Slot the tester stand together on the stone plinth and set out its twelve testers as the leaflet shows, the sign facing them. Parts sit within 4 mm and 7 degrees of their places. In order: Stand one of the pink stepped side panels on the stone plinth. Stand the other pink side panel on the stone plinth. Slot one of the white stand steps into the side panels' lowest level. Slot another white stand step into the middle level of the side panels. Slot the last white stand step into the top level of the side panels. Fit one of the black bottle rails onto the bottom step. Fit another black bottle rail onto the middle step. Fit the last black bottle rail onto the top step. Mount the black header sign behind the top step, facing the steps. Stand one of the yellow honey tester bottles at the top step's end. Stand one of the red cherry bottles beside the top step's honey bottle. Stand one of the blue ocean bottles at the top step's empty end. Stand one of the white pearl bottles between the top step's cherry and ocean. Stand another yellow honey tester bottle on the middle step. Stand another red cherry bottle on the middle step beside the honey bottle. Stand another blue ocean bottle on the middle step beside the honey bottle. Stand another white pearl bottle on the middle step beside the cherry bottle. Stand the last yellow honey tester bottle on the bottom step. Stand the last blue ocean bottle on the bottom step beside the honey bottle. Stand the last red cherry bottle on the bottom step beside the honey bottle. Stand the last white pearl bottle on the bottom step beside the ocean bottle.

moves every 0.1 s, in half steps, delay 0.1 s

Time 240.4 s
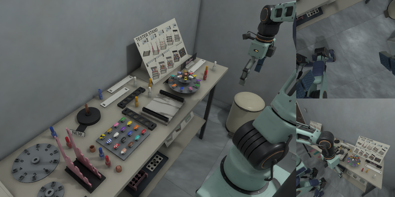C540 R612640447500600501571499571138e611544363

hold
R488502497
R469504493
R441506486
R416510480
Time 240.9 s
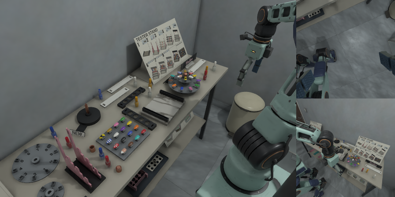C540 R606641446500600501571499571138e608542362

R400512476
R398512474e457484492
R398512474e460488494
R396512476e462490496
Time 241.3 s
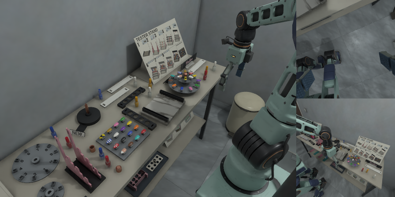C540 R587644441501600501571499571138e599539361

R396512476e466494501
R398510476e472496503
R398512474e477498510
R396512476
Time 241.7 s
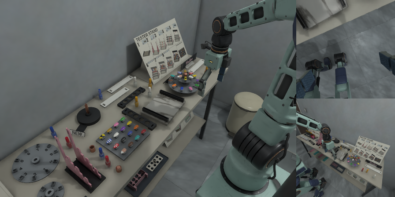C540 R561646435501600501571499571138e590537361

R398512474
R400512470
R401512466
R401514462500500502460e485506527
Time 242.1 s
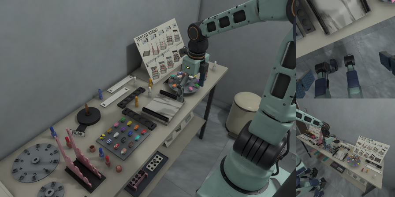C540 R542649429501600501571499571138e587538365

R404512459502498504460e484506525
R406512455504498504460e478502516
R406512449504498504460
R407512445503496506460
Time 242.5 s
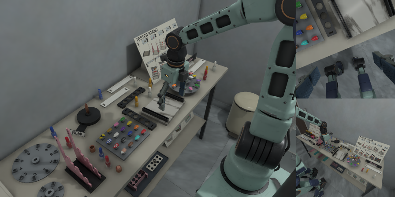C540 R521651419499600503570499571110e582539369

R411510443503496506460
R411510443503498506460
R411512443504498504460e465510527
R411512441504498504470
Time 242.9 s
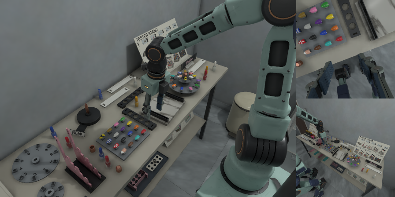C540 R499654405496600506569499573045e572540374

R411512441503496506500
R409510441505496509500
R411512443507496511500
R413512443507494511500
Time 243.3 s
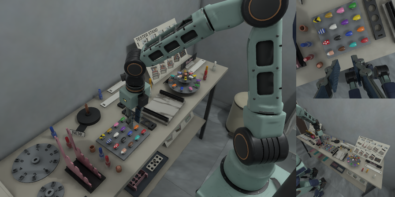C540 R479657392491599510567499574030e561543377

R411510441509494513500e445516507
R411510441509494513500e442518502
R411512441509494513500e438518494
R411512441509492513500
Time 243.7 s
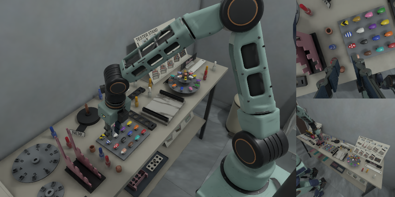C540 R460659379482597515564500577030e548547378

R415510444509494513500
R425508449507494511500
R442508460505496509500
R462506474503498506500
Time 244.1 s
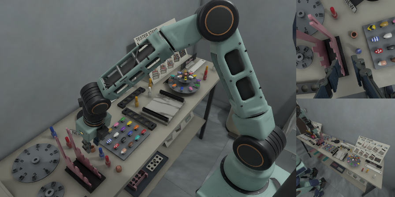C540 R444661368475595520561500580030e535551374

R479502488502498504500
hold
hold
hold
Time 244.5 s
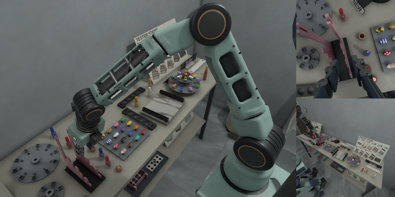C540 R441662367473594520560500580030e533552373

R498502500
R492514503
R485530509502500500500
R481544512e471526513
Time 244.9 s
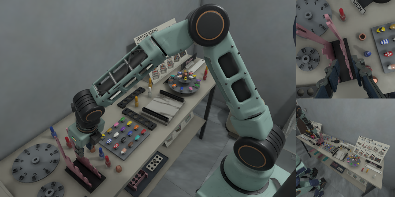C540 R440665368473594521560500580030e530553374

R479550512500500502500e466530517
R481554512e467530513
R483550510e471526509
R489538509e477522506
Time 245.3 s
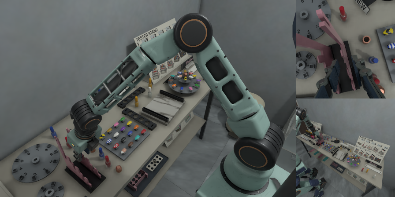C540 R435676370472594520560500580030e523560377

R493522505e486512503
R498510502e494506501
hold
hold
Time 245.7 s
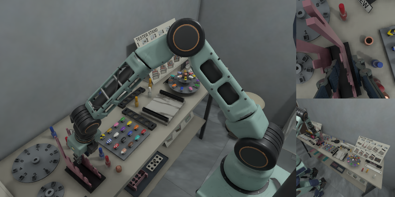C540 R434679371472594520560500580030e522562377

R500498500500500500470
R500500500
hold
hold
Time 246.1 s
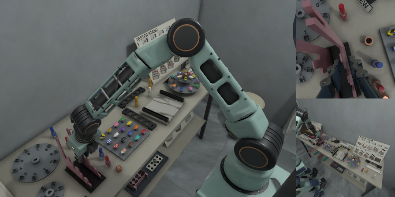C540 R434679371472594520560500580013e522562377

hold
hold
R500498500
R500488500
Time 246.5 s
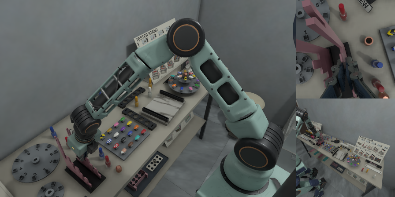C540 R434679371472594520560500580003e522562377

R500476500
R500464500
R500460500
R500466500
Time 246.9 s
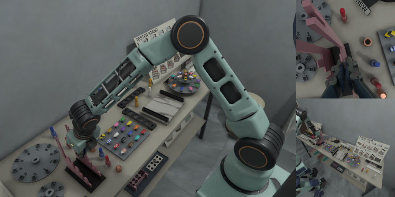C540 R434672371472594520560500580003e525559377

R500476500
R500488500
hold
hold
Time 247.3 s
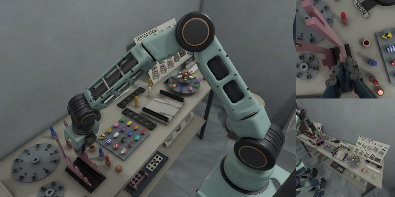C540 R435669371472594520560500580003e526558376

R507484511
R520466526
R538452546
R552450563e569468517
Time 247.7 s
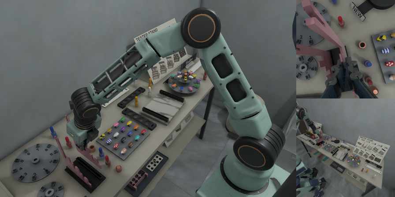C540 R439663376472594521560500580003e533553377

R561464574e573472519
R568480583e571476517
R568498583500498500500
R568508583
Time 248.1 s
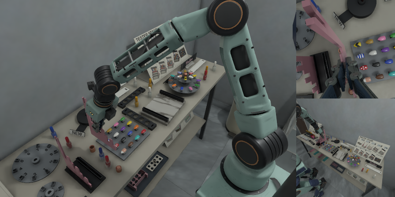C540 R453658394471594520559501581003e548548381

R571510581
R571510581500500498500
R570510583e552500523
R570512583
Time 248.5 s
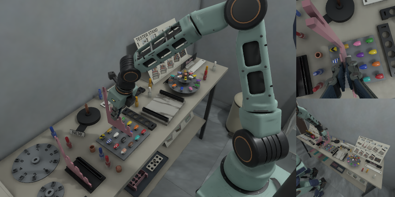C540 R468660412472594520559500581003e560547385

R569510581500498500500
R570510583
R571510581
R570512583e553516533
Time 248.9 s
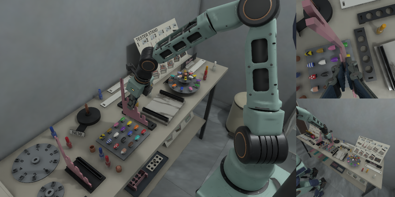C540 R483663430471594520558501582003e571548390

R570510583502500498500
R568510583500498498500
R568508583500498500500
R570508583
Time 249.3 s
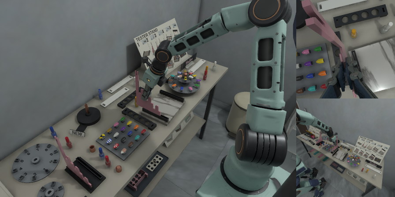C540 R498665448472594519557500582003e583553397

R571508581502498500500e557534530
R570508583
R570508583500498498500
R570508583
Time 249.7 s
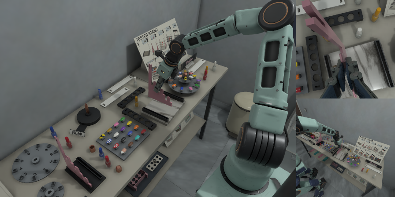C540 R514667467472594519556500583003e595561404

R561508574502498500500
R554506565
R540504548
R525502531e517522512
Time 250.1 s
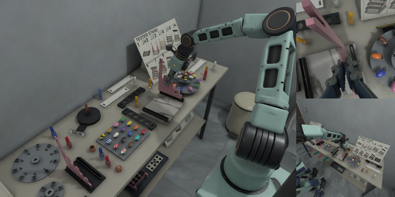C540 R526668481471594519555500584003e601568409

R513502513e511514507
R504500504500500500500e502504502
hold
hold
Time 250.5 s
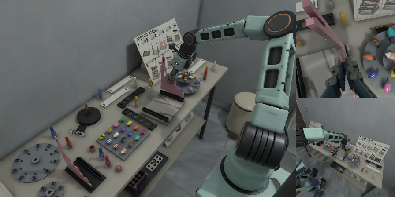C540 R527668483471594519555500584003e603570409

R500508500
R502516500500498500500
R500520500
R500516500
